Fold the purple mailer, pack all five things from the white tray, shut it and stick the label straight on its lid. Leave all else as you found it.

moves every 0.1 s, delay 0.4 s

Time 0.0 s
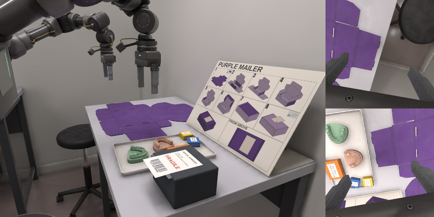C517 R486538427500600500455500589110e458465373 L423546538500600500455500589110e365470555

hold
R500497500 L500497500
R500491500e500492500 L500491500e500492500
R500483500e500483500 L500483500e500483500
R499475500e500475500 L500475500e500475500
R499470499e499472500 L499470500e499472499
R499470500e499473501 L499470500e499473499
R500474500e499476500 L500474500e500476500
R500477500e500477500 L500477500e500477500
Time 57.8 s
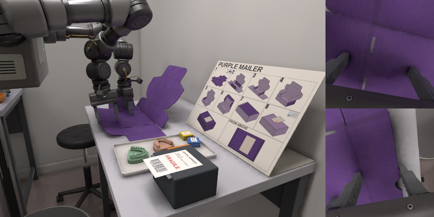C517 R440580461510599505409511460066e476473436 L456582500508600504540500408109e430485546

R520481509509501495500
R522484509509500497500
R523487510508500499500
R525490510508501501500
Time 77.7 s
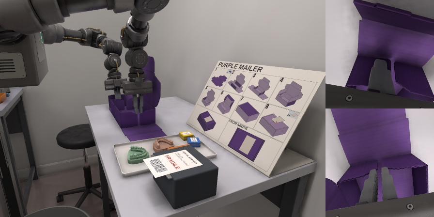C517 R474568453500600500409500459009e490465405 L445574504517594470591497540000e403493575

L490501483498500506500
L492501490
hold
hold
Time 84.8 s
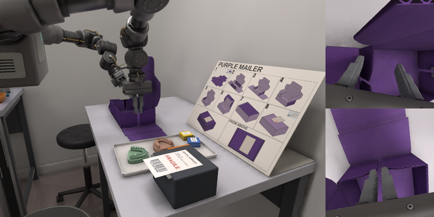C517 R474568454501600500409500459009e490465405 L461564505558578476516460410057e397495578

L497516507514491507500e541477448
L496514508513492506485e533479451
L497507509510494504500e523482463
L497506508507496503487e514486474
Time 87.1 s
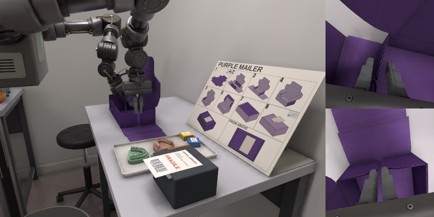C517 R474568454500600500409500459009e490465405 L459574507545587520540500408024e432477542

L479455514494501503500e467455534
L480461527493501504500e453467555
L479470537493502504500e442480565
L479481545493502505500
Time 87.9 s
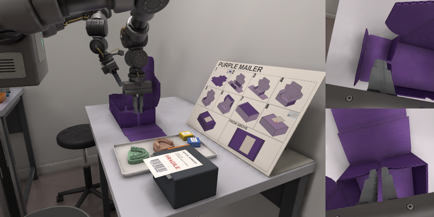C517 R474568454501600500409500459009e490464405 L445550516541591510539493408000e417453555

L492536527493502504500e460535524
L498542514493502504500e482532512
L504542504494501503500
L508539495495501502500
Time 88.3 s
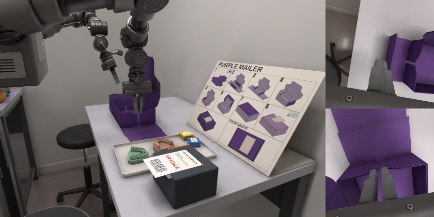C517 R474568454501600500409500459009e490465405 L438552534536593500537486408000e388461580

L508531494
L505517495499500501500
L503506498
hold
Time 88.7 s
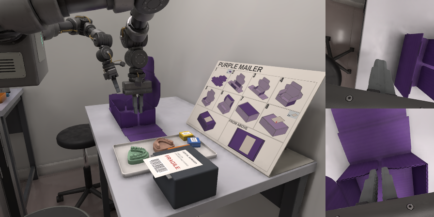C517 R474568454501600500409500459009e490465405 L437567539531594491536479409000e379473587

hold
hold
L506498493500501500500
L511496486499502500500
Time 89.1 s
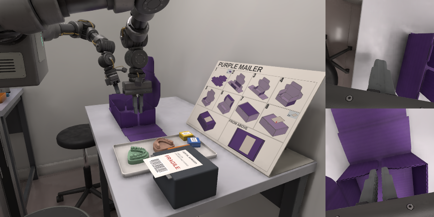C517 R474568454501600500409500459009e490465405 L438573537530595489536478409000e382479586

L514495481494504497500
L513495482488504495500
L511497483486504494500
L509499484487503495500
L507509488494501497500
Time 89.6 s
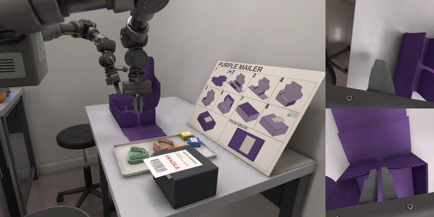C517 R474568454501600500409500459009e490465405 L440572534531594488534477409000e384479585

L504518493500500500500e509510497
L502521497504499502500e517505495
L502515500505499503514e517501494
L502499499503499501509
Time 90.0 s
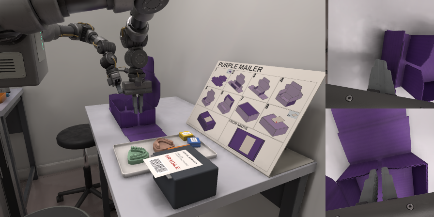C517 R474568454501600500409500459009e490465405 L444571527536589472528461412000e380483587

L503485497501500500528
L506476496498501498500
L510476494495501496539
L514480493494502493500
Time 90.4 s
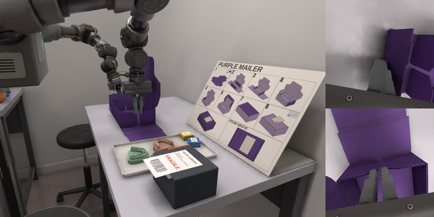C517 R474568454500600500409500459009e490465405 L445577526534591476529465411000e385485585

L517485490493503490530
L520489485494504487500
L522492480494504485505
L524492476497503485500
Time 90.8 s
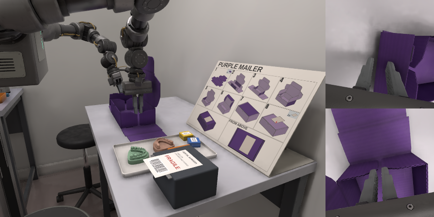C517 R474568453501600500409500459009e490464405 L446569524537589473527461412031e384482585

L524492473501501487500e518509493
L523495466507498492500e543498482
L520500463511495499500
L514507468513493503500
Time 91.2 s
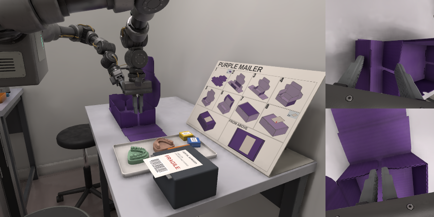C517 R474568454501600500409500459009e490464405 L454565518550579464515451414057e381486587

L508512479514492506494
L502516491515491506500
L499517498515491507481
L497519503515491507500
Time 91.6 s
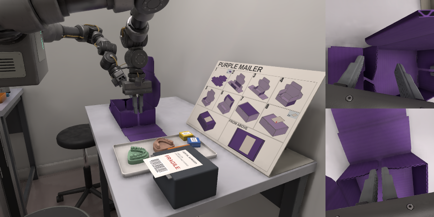C517 R474568454501600500409500459009e490464405 L461563506557577473514458410057e394486581

L497518505515491507485
L496516507515491506500
L496513508513492506485
L497509509510494504500
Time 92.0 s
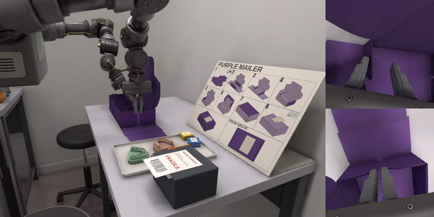C517 R474568454501600500409500459009e490464405 L462569502553585494526477406038e416480564

L498505508507496503488
L498503507
L499502503e501496497
L499501504500500501500e499497501
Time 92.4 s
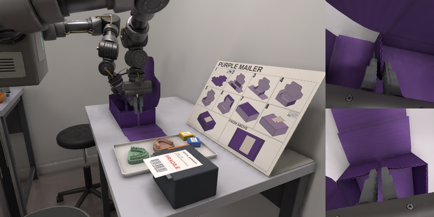C517 R474568454501600500409500459009e490464405 L460574504547587514537495407010e430477545

L499501504
hold
hold
hold
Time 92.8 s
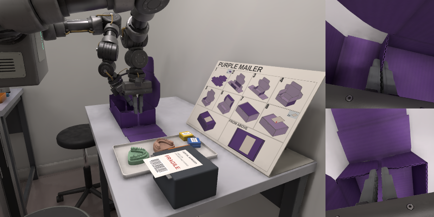C517 R474568454500600500409500459009e490465405 L459574506545587519539500408002e433476540

L501501500500500500500
hold
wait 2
L501501501500500500522
hold
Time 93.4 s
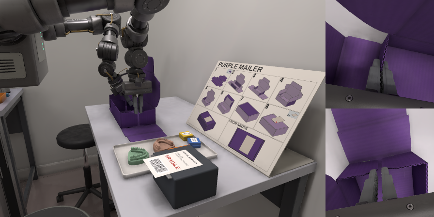C517 R474568454500600500409500459009e490465405 L459574506545587519538500408002e432475541

hold
hold
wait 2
L497493499499499501500
L488476496499498501500
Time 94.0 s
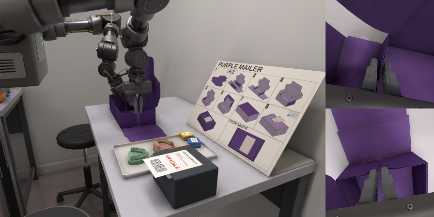C517 R474568454500600500409500459009e490465405 L459574506545587519538500408017e432475541

L480459497499499501476
L478453503497500502500
L480454514495501504500
L480461527493501505500
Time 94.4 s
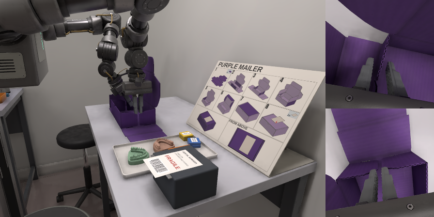C517 R474568454500600500409500459009e490465405 L459574506545587519539500408024e432475541

L479469537492502504500e439476565
L479481545492502504500e429494572
L481493549493502504500e425509569
L482505551493502504500e424523561
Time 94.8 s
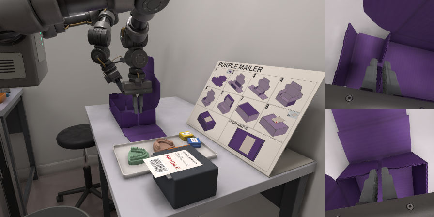C517 R474568453500600500409500459009e490465405 L451558507543589516539497408004e427460544

L484515548493502504500
L487526539493502504500
L492536527493502504500
L498542514493502504500
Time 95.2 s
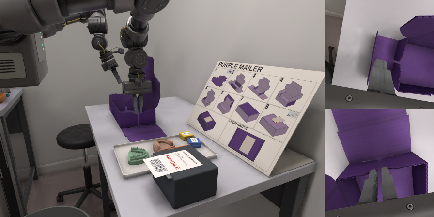C517 R474568454501600500409500459009e490465405 L443549523539592506537490408000e402456570

L503542503493501504500
L507539495495501503500
L508531493
L506517495
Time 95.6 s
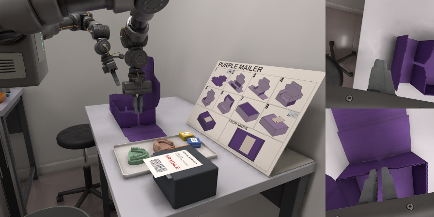C517 R474568454501600500409501459009e490465405 L437557538534594496535483408000e380468585

L503506498
hold
hold
hold
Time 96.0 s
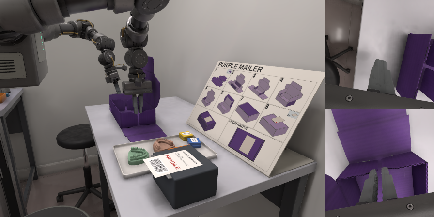C517 R474568454500600500409500459009e490465405 L438572538530595489535479409000e381479586

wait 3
L507497491499501500500e512494495
L512494482498502500500e517494493
L514493479493503498500e507498497
L512497482489503495500e489511505
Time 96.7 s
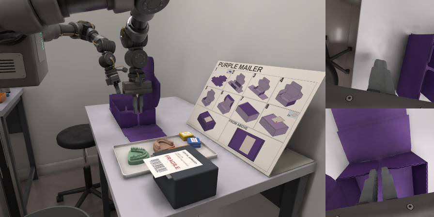C517 R474568454500600500409500459009e490465405 L439573537531595489535479409000e382481586

L510498485486503494500e481514508
L509500485488503494500
L506509488493502497500
L504517493500500500500
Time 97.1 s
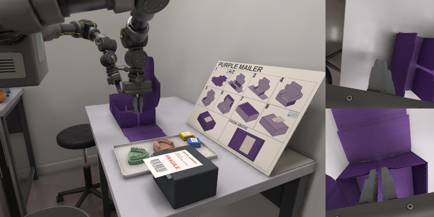C517 R474568454500600500409500459009e490465405 L442571531531593484532473409000e385479585

L502521498504499503500
L502516500506499503514
L502500499504499501509
L503484497500500500528
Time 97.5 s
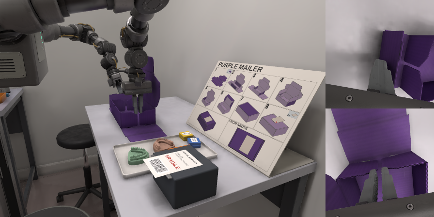C517 R474568454501600500409500459009e490465405 L445573526536589471527460412000e380484587

L506475495497501498500
L510476494495502496539
L514481492494502492500
L517485489494503490520
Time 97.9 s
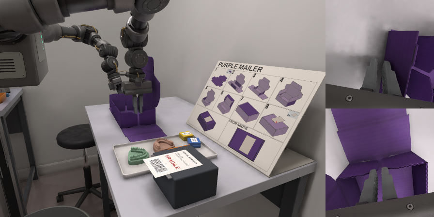C517 R474568454500600500409500459009e490465405 L445576526535591477529466411012e386486585

L520489484494503487500e493509503
L523491480494504485503e496512502
L524492476497503485500
L524493474501502487500
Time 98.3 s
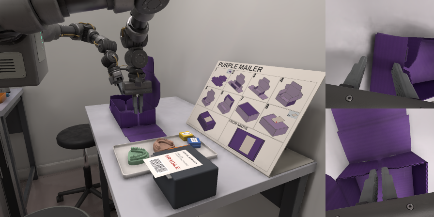C517 R474568454500600500409500459009e490465405 L449567523540587470525458412053e383483586

L523495467506498493500
L520500463510495499500
L514506468513493503500
L507512479515492505495
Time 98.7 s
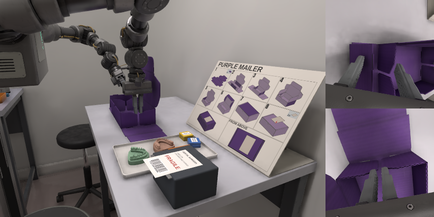C517 R474568454501600500409500459009e490465405 L457564516554576464512450414056e382487586

L502516490516491506500e561476450
L499517498516491507482
L498518502515490507500
L497518505515490507487
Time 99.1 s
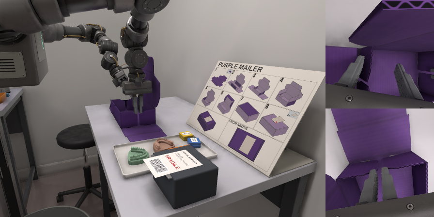C517 R474568454500600500409500459009e490465405 L463564503557579477517462409056e400486577

L496516507514491506500
L496514508513493506485
L497509508510495504500
L498505508507496503488
